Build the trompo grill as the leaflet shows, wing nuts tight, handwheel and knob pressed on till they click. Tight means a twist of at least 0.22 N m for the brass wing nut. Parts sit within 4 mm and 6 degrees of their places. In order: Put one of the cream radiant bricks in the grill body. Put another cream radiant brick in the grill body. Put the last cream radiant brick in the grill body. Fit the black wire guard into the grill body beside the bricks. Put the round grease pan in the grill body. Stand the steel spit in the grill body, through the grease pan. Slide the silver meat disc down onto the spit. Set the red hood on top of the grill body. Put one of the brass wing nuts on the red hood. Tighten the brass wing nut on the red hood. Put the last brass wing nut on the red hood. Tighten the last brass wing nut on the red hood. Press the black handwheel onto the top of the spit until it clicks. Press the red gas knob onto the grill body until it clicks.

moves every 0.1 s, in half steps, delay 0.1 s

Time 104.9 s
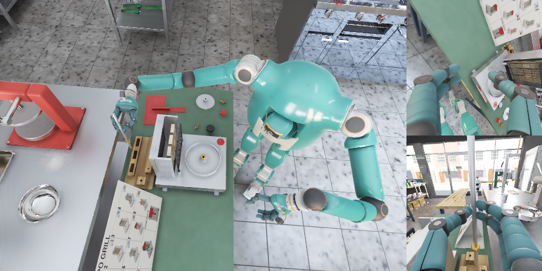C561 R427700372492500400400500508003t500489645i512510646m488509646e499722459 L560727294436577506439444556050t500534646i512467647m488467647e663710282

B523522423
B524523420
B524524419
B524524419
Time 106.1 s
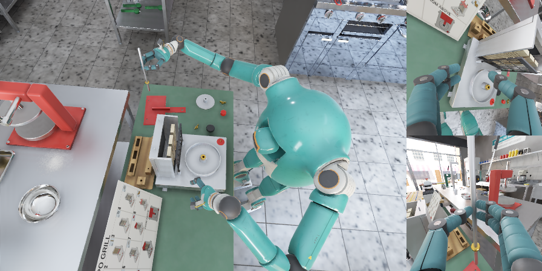C561 R443701456433500426426500567003t500489645i512510646m488509646e553722480 L500727312453577544486444582050t500534646i512467647m488467647e576710240

B509509469
B506507479
B503504488
hold
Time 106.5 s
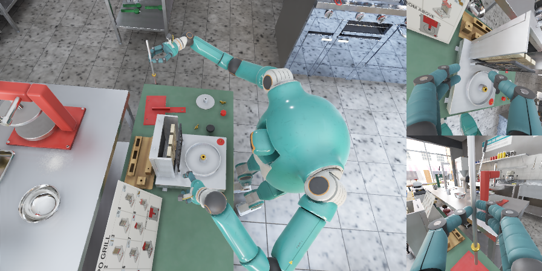C561 R449701465427500432432500573003t500489645i512510646m488509646e559722480 L494727317457577548493444583050t500534646i512467647m488467647e566710239

hold
hold
hold
hold
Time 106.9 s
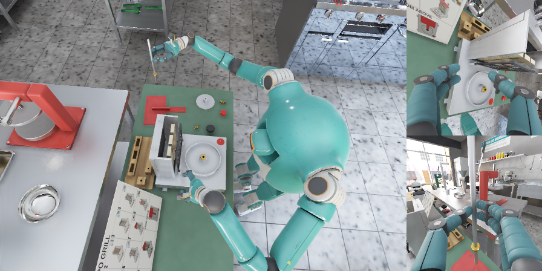C561 R449701466426500432432500574003t500489645i512510646m488509646e559722480 L494727318457577548493444583050t500534646i512467647m488467647e566710239

hold
hold
R516502475
R533506447
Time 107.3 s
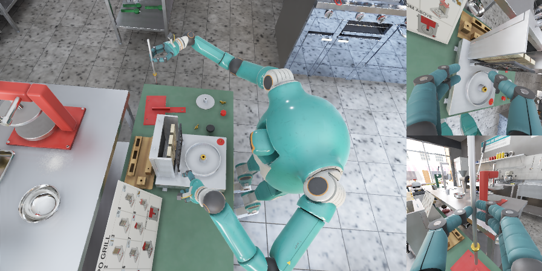C561 R451701464427500432432500573003t500489645i512510646m488510646e561724480 L494727318457577548493444583050t500534646i512467647m488467647e566710239

R548508425
R557508410
R562510404
R563510401500498500500
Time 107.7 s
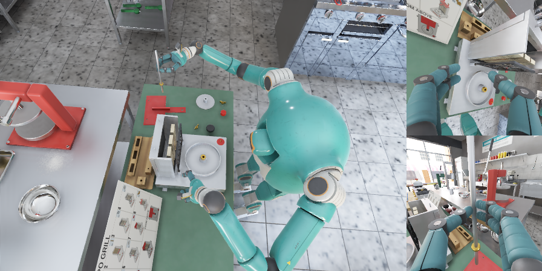C561 R462703446426500433433500574003t500489645i512510646m488509646e574731479 L494727318457577548493444583050t500534646i512467647m488467647e566710239

R564508400500496500500e557512502
R564508400500494500500
R563510401500492500500
R561512402500490500500
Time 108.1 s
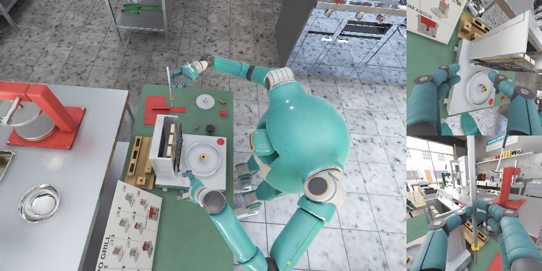C561 R477705424428500430430500572003t500489645i512510646m488509646e586733480 L494727318457576548493444583050t500534646i512467647m488467647e566710239

R560512401500486500500t500518491i500485493
R560514401500482500500
R558518402501476502500
R557522403501472502500
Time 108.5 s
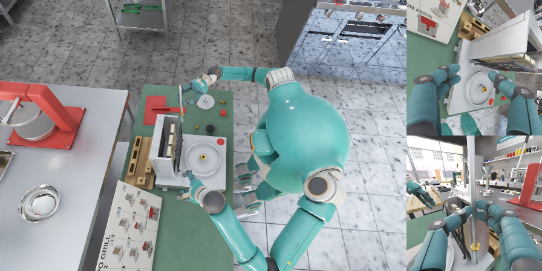C561 R490708402438499422422499562003t500489645i512510646m488509646e589736478 L494727318457577548493444583050t500534646i512467647m488467647e566710239

R555522405500466500500
R552524410500462500500
R549524417501460502500
R545524425501460502500
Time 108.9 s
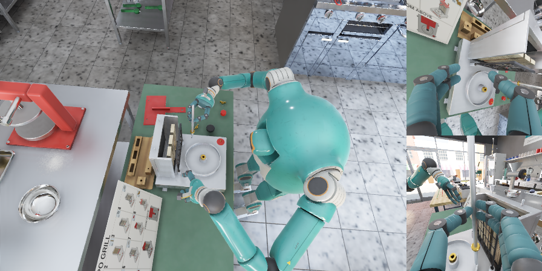C561 R503714382461499408408499539003t500489645i512510646m488509646e585741473 L494727318457577548493444583050t500534646i512467647m488467647e566710239

R542526433500460500500
R540528437500462500500
R533526447501468502500
R524520462501476502500
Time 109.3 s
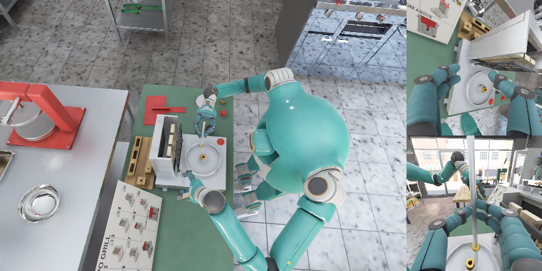C561 R512719368487499401401498513003t500489645i512510646m488509646e577745466 L494727318457577548493444583050t500534646i512467647m488467647e566710239

R513510480500488500500
hold
R500500500
R500500500
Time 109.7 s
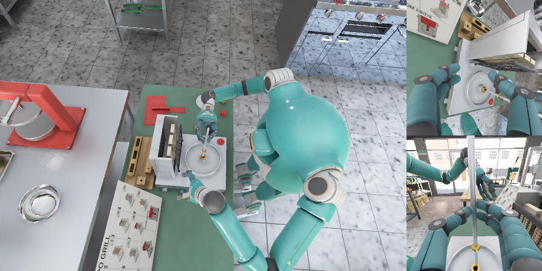C561 R514721366493499400400498507003t500489645i512509646m488509646e576745465 L494727318457577548493444583050t500534646i512467647m488467647e566710239

hold
hold
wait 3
R499510506499500498500
R497520510496500495500
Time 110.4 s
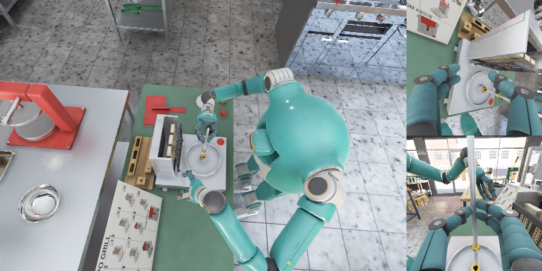C561 R514722366493499400400499507003t500489645i512509646m488509646e576746465 L494727317457577548493444583050t500534646i512467647m488467647e566710239

R498522507
R500518503
R500522500
R500528500
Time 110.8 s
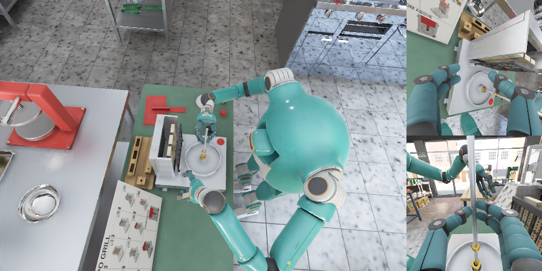C561 R514727367493498400400501507003t500489645i512510646m488509646e579747463 L494727317457577548493444583050t500534646i512467647m488467647e566710239

R500534500
R500538500
R500534500
R500526500
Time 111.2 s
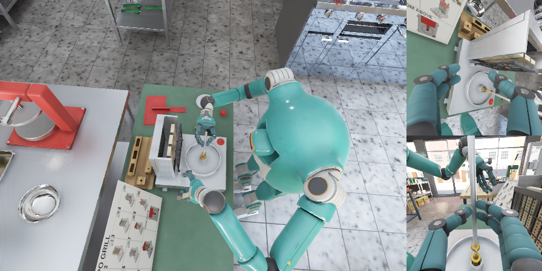C561 R514734367493498400400501507003t500489645i512510646m488509646e582749461 L494727318457577548493444583050t500534646i512467647m488467647e566710239

R500514500
hold
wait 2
R500500500t500509496i500492497m500493497
Rt500499500i500499500m500499500
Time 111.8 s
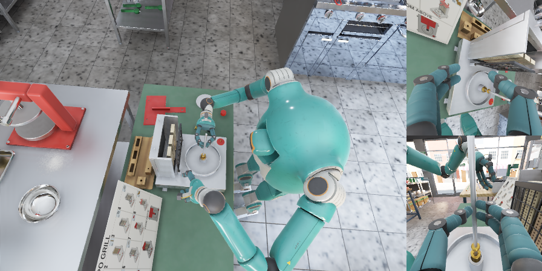C561 R514736367493498400400501507003t500489645i512510646m488509646e583750460 L494727318457577548493444583050t500534646i512467647m488467647e566710239

Rt500499500i500502500m500502500
Rt500498500i500503500m500503500
Rt500497500i500504500m500504500
Rt500492500i500509500m500509500
